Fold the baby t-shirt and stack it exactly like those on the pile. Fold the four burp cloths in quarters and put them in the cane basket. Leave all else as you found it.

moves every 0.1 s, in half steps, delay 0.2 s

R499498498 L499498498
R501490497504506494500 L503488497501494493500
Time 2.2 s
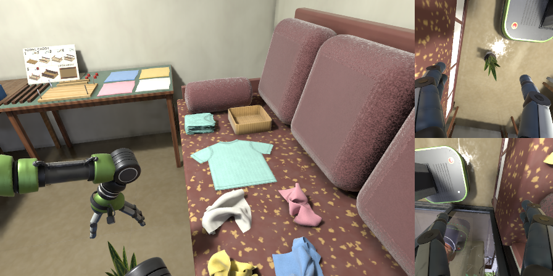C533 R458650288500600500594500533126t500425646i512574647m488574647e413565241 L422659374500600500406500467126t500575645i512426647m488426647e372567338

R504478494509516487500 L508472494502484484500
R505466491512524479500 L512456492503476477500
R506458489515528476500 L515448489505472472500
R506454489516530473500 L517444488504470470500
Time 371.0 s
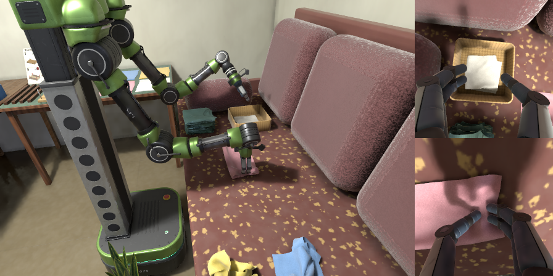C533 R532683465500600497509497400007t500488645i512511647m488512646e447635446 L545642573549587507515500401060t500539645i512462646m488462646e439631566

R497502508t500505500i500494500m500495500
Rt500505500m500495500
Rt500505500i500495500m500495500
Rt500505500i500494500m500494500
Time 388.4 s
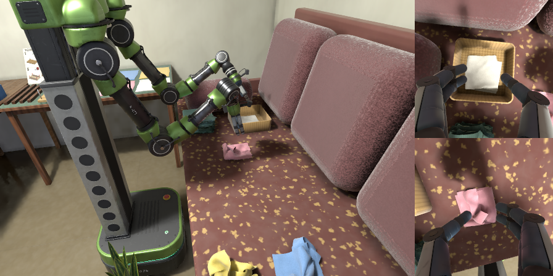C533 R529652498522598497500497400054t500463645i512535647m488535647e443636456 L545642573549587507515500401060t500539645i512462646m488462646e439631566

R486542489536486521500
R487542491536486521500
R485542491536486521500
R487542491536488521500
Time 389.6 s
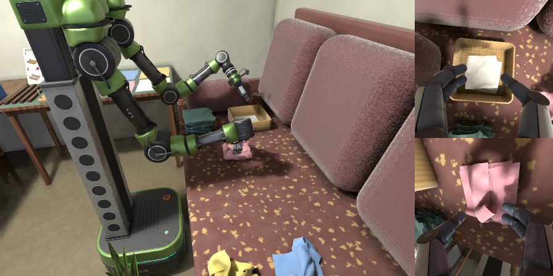C533 R523672498494591540510541409064t500459645i512540646m488540646e443636449 L545642573549587507515500401060t500539645i512462646m488462646e439631566

R492506536
R492504536
R491504539
R493504538
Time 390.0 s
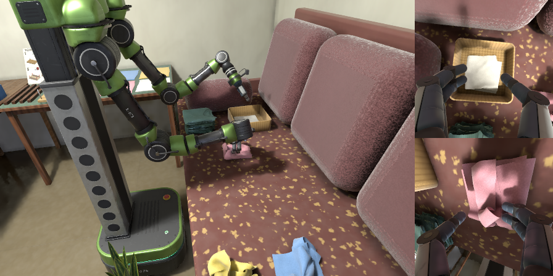C533 R522675504494591540510540409064t500459645i512540646m488540646e443636451 L545642573549587507515500401060t500539645i512462646m488462646e439631566

R495502537
R497500537
R497500537
R495500537
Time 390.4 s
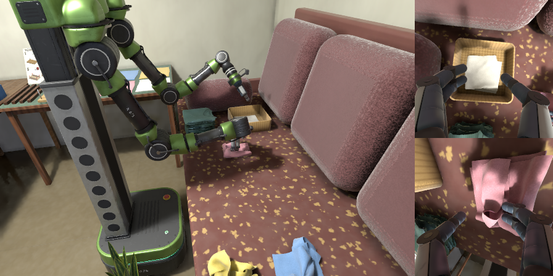C533 R522675510494591540510540409064t500459645i512540646m488540646e443636453 L545642573549587507515500401060t500539645i512462646m488462646e439631566

R497500537
R505502531
R513502525
R520502520
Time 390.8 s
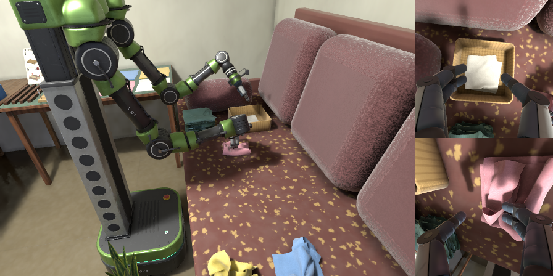C533 R521676516494591540510540409064t500459645i512540646m488540646e444636455 L545642573549587507515500401060t500539645i512462646m488462646e439631566

R521502517
R521502517
R523502518
R526502514
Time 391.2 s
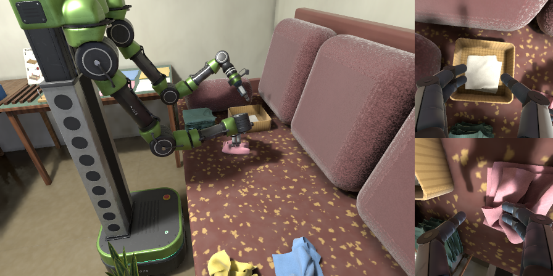C533 R525676519494591540510540409064t500459645i512540646m488540646e448634456 L545642573549587507515500401060t500539645i512462646m488462646e439631566

R529500511
R532498507
R532500507
R532500507
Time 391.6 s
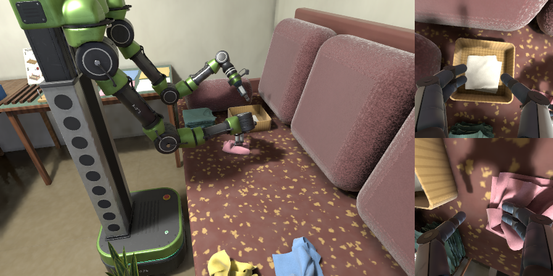C533 R528677522494591540510540409064t500459645i512540646m488540646e451632458 L545642573549587507515500401060t500539645i512462646m488462646e439631566

R532500507
R534498507
R534496507
R532490507
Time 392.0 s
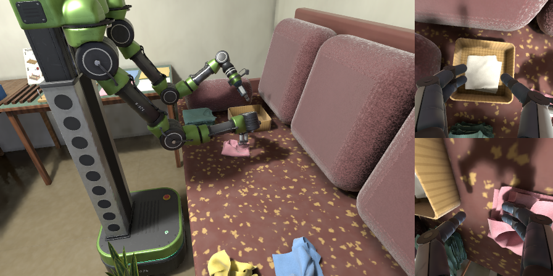C533 R534677523493591540510541409064t500459645i512540646m488540646e457629459 L545642573549587507515500401060t500539645i512462646m488462646e439631566

R529482511
R527476512
R525470511499500498500
R516458502491502491500
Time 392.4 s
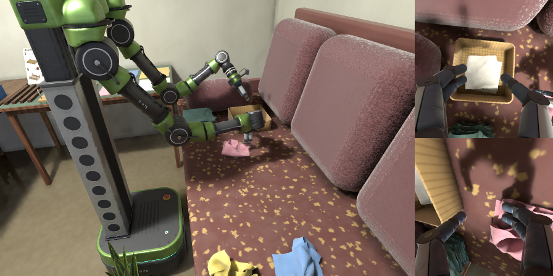C533 R540676525494591540510541409064t500459645i512540646m488540646e463625461 L545642573549587507515500401060t500539645i512462646m488462646e439631566

R505444491484506483500
R494434483477510478500
R490430478476510476500
R491448484483508481500
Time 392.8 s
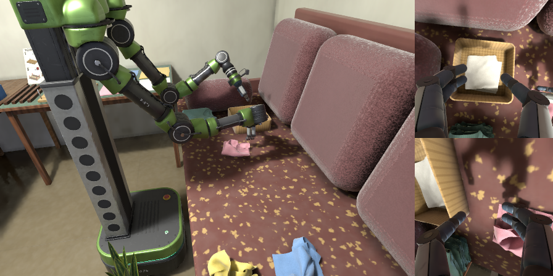C533 R543669525499594535511535407064t500459645i512540646m488540646e462625462 L545642573549587507515500401060t500539645i512462646m488462646e439631566

R496470491
hold
hold
hold
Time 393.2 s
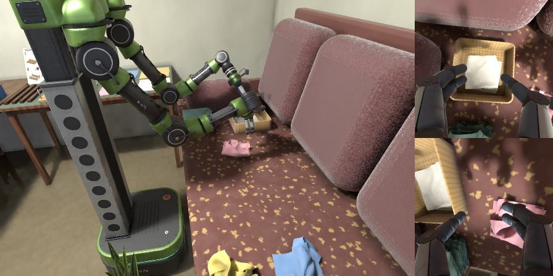C533 R542661522510596526510525404064t500459645i512540646m488540646e458628462 L545642573549587507515500401060t500539645i512462646m488462646e439631566

hold
hold
R497498499
R497498499
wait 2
R482508489490502498500t500508500i500492500m500492500
R467520480481506497500t500503500i500498500m500498500
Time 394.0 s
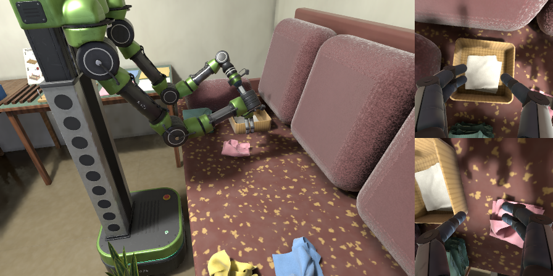C533 R542661522510596526510525404064t500459645i512540646m488540646e458628462 L545642573549587507515500401060t500539645i512462646m488462646e439631566

R455528472476508495500t500512498i500491499m500491499
R451532469474508496500t500505500i500495500m500495500
R450534468472508497500t500504500
R451534469472508497500t500502500i500498500m500498500
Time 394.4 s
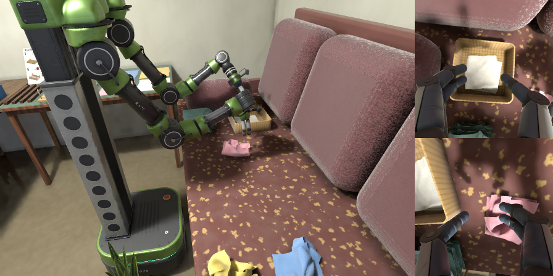C533 R536665519512598515507514401046t500469644i512532646m488532646e452631462 L545642573549587507515500401060t500539645i512462646m488462646e439631566

R458538475t500513497i500491498m500491498
R467544480t500502500i500498500m500498500
R473546484t500508499i500493499m500493499
R476546487t500494502i500503501m500503501
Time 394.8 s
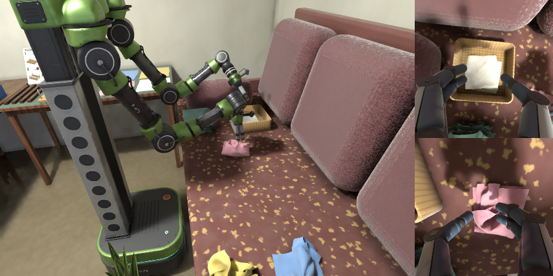C533 R530671514514599503503502400034t500476643i512526645m488526645e445634460 L545642573549587507515500401060t500539645i512462646m488462646e439631566

R482538490
R488530492
R494522496
R494518496
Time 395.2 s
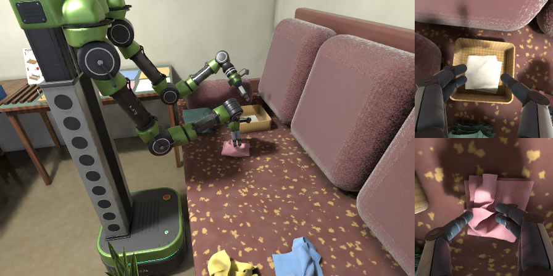C533 R527678512514599502503502400041t500471645i512528646m488529646e441636459 L545642573549587507515500401060t500539645i512462646m488462646e439631566

hold
hold
hold
R499500498
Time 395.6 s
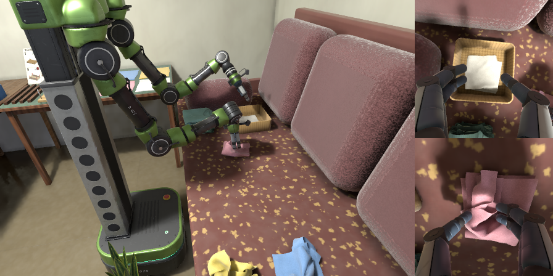C533 R526681512514599502503502400042t500470645i512529646m488529646e441636458 L545642573549587507515500401060t500539645i512462646m488462646e439631566

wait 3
Rt500504500i500497500m500496500
Rt500505500i500496500
R498500501t500505500i500496500m500496500
Rt500505500i500496500m500496500
Rt500505500i500496500m500496500
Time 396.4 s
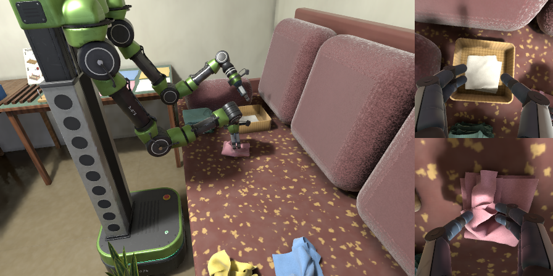C533 R526681512514599502503502400035t500474645i512526646m488526646e441636458 L545642573549587507515500401060t500539645i512462646m488462646e439631566

Rt500505500i500496500m500496500
Rt500505500i500496500m500496500
Rt500505500i500496500m500496500
Rt500505500i500496500m500496500
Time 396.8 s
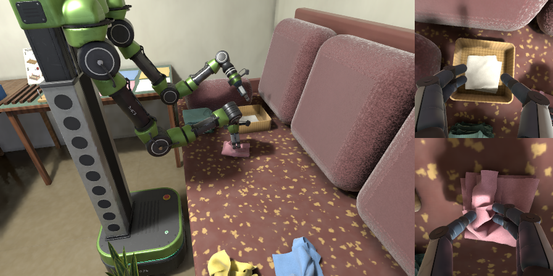C533 R526681512514599502503502400025t500480645i512522646m488522646e441636458 L545642573549587507515500401060t500539645i512462646m488462646e439631566

Rt500505500i500496500m500496500
Rt500505500i500496500m500496500
Rt500505500i500496500m500496500
Rt500505500i500496500m500496500
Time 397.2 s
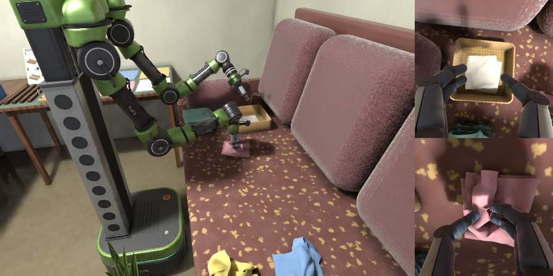C533 R526681512514599502503502400014t500486645i512517646m488517646e441636458 L545642573549587507515500401060t500539645i512462646m488462646e439631566

Rt500505500i500496500m500496500
Rt500505500i500496500m500496500
Rt500505500i500496500m500495500
Rt500505500i500496500m500495500
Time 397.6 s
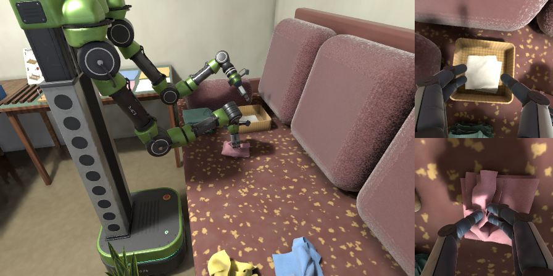C533 R526681512514599502503502400005t500491646i512513646m488513647e441636458 L545642573549587507515500401060t500539645i512462646m488462646e439631566

Rt500505500i500496500m500495500
Ri500495500m500494499
Rt500504499i500495500m500493499
Rt500503499i500495500m500492499
